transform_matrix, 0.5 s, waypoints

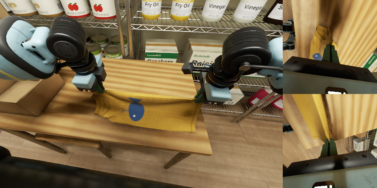R 477 -162 933, 18 0 -98, 98 1 18, 3. L 469 208 937, 18 1 -98, 98 1 18, 3. Base. Head 8 50. Camera 208 11 1251, 64 9 -77, 14 -99 0
right matrix: -0.011 0.983 0.183 0.477 1.000 0.011 0.004 -0.162 0.002 0.183 -0.983 0.933; gripper: 0.003
left matrix: -0.010 0.984 0.180 0.469 1.000 0.009 0.006 0.208 0.005 0.180 -0.984 0.937; gripper: 0.003
base: 0.000 0.000 0.000
head: 0.140 0.874

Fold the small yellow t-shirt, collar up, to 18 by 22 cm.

right matrix: -0.011 0.992 0.130 0.510 1.000 0.011 0.002 -0.162 0.001 0.130 -0.992 0.903; gripper: 0.001
left matrix: -0.010 0.992 0.127 0.502 1.000 0.010 0.001 0.209 0.000 0.127 -0.992 0.905; gripper: 0.001
